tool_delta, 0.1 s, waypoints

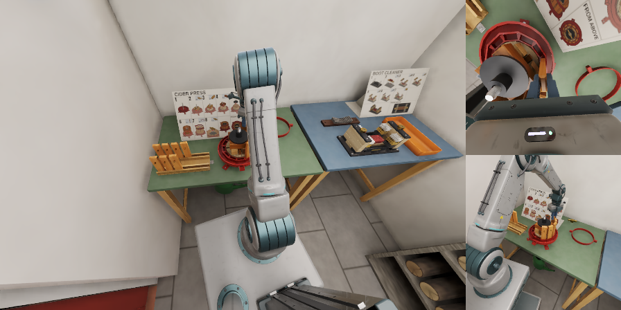R 66 583 659, 0 100 0, 39 0 92, 13. Base. Camera 763, 0 80 60, 100 0 0

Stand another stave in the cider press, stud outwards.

R500500499500499501512 B500500500
